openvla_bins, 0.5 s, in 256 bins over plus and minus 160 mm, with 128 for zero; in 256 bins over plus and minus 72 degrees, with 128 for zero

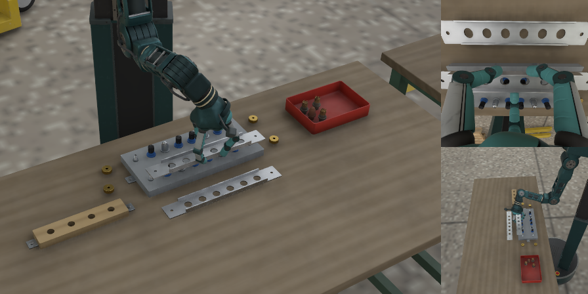R -26 11 1821, -3 78 63, -100 -1 -4, 53, tips 0 -33 151, 28 16 151, -34 20 152. Base. Camera 1229, 4 -78 -63

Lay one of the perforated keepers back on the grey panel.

118 124 144 128 128 128 66 128 128 128 128 128 128 128 128 128 128 128 128
